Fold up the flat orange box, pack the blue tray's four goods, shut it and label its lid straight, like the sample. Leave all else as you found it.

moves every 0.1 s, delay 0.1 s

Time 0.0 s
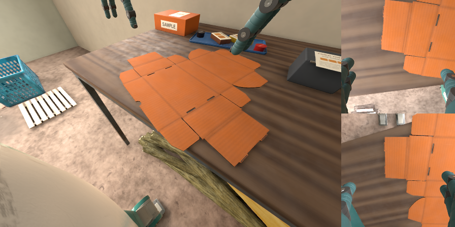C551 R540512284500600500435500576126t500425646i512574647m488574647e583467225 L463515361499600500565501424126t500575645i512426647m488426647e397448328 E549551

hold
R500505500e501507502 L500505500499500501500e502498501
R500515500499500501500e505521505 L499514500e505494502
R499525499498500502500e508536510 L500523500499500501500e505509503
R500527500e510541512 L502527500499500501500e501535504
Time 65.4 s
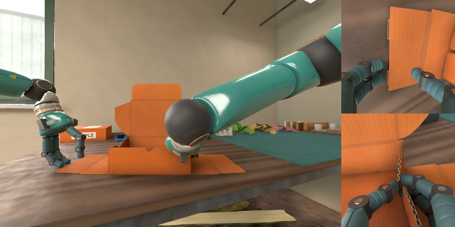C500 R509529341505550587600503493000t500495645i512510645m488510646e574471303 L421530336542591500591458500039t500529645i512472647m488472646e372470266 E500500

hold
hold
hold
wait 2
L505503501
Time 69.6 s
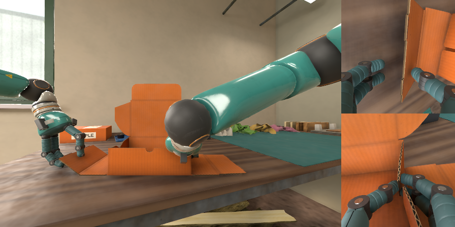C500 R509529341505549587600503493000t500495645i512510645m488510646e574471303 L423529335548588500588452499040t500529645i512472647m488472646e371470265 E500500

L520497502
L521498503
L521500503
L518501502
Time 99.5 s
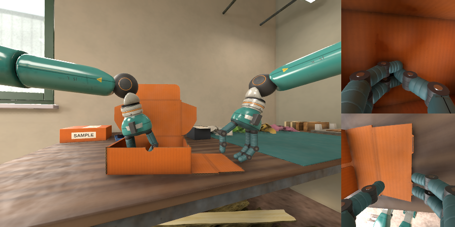C500 R548527336458591499591542503041t500471646i512528646m488529646e616457279 L479532338522596515597478499000t500502643i512498644m488501643e401471294 E500500

R500506501
R500506501
R500505502
R500505502
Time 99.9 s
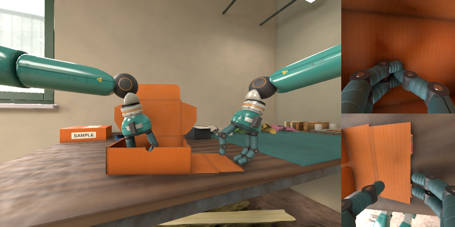C500 R548529336458591499591542503041t500471646i512528646m488529646e616457279 L479532338522596515597478499000t500502643i512498644m488501643e401471294 E500500

R500506501
R500506501
R501506502
R500501502m500500501
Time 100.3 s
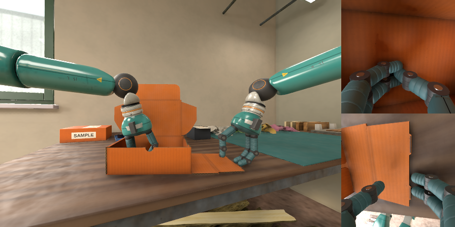C500 R548531336458591499591542503040t500471646i512527646m488528646e616458279 L479532338522596515597478499000t500503643i512498644m488501643e401471294 E500500

hold
Ri500501501
R500501501
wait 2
R497502497499501500500
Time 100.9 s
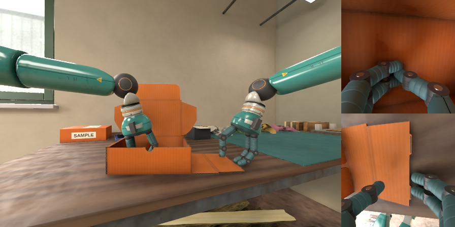C500 R548531336458591499591542503040t500471646i512528647m488528647e616458279 L479532338522596515597478499000t500502643i512498644m488501643e401471294 E500500

R493502493
R491502495499501500500
R491502499
R491499500499500497500
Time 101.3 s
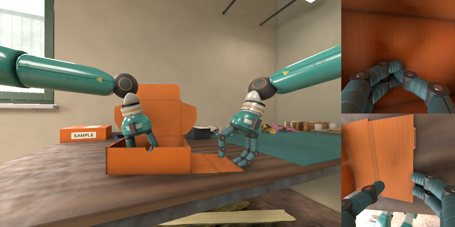C500 R547530334458591499591542501041t500471646i512528647m488530647e616457279 L479532338522596515597478499000t500502643i512498644m488501643e401471294 E500500

R491494500500500494500
R490489500500500490500i500498499m500494500
R488485501500500488500m500492499
R485485501500500486500m500489499
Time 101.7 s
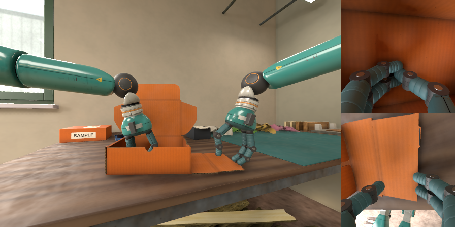C500 R545528334465594499594535501045t500471646i512530647m488535648e613454282 L479532338522596515598478499000t500502643i512498644m488501643e401471294 E500500

R482485501500500485500m500487498
R479486501500500484500m500484497
R477488502500500484500m500481496e461482519
R476492502500500485500m500479496
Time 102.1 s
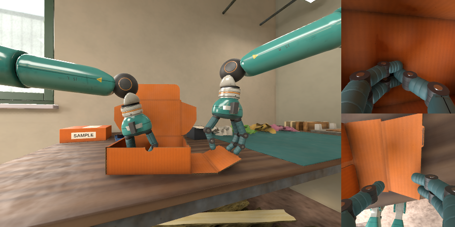C500 R539521334490599499599510501045t500471646i512528646m488538648e601448288 L479532338522596515598478499000t500502643i512498644m488501643e401471294 E500500

R477495502501500487500m500477495
R484499502501500493500m500476495
Rm500475495
R497505502m500477495
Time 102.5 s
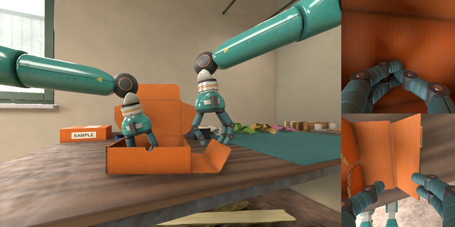C500 R532517334510600500600490501043t500471646i512528646m488534647e587442294 L479532338522596515597478499000t500502643i512498644m488501643e401471295 E500500

Rm500479496 L499517499
hold
Rm500488499
Rm500496501
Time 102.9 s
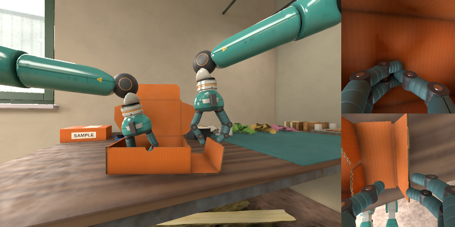C500 R532516334510600500600490501036t500471646i512528646m488519643e587442294 L479532338522596515597478499000t500502643i512498644m488501643e401471295 E500500

Rm500502503
R506504502499500506500m500509506
R514500503499500513500m500514507
R522500503499500518500m500516507
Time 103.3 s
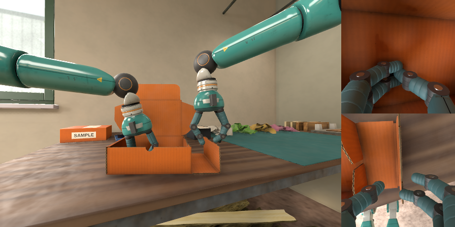C500 R532516334506600500600494501031t500471646i512528646m488510641e589442294 L480532338522596515597477499000t500502643i512498644m488501643e402471295 E500500

R525503502500500519500m500515505
R528509502500500519500m500510502
R529516502500500519500m500504500
R525527502500500519500m500501499
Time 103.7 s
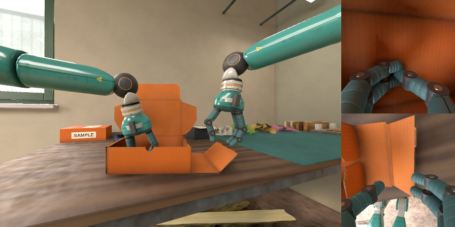C500 R540516334483599499598517501039t500471646i512528646m488526648e607448284 L479532338522596515597478499000t500502643i512498644m488501643e401471294 E500500

R519535502500500517500m500499499
R509529503500501513500e512517492
R499515502499500508500
R489505501499500505500
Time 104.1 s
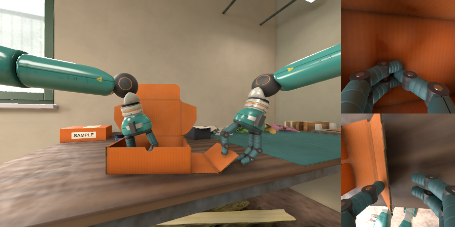C500 R549529334456590500590544501040t500471646i512528646m488528647e618457277 L479532338522596515597478499000t500502643i512498644m488501643e401471294 E500500

R483502501500500504500
R481499501500500503500
R481497501
R479498501
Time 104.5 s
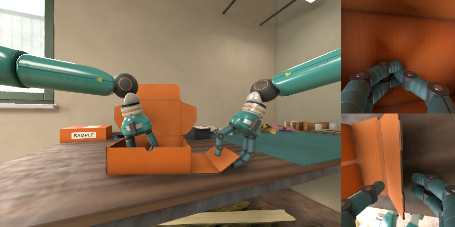C500 R543530334450587499587550501040t500471646i512528646m488528647e617459279 L479532338522596515597478499000t500502643i512498644m488501643e401471294 E500500

R479500502
R482501502
R488500501
R494494501501500500500
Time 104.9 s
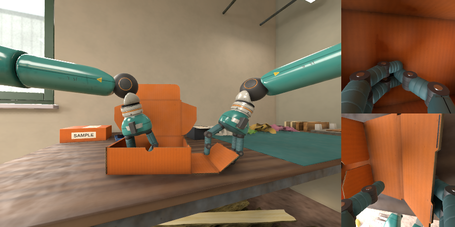C500 R534529334450587499587550501040t500471646i512528646m488528647e613459282 L479532338522596515597478499000t500502643i512498644m488501643e401471294 E500500

R499485502503500500500t500499500i500501501m500501500
R495475502506500500500t500498499i500502500m500502499e503483493
R485467502510500500500
R472464503511500500500t500496500i500504500m500504500
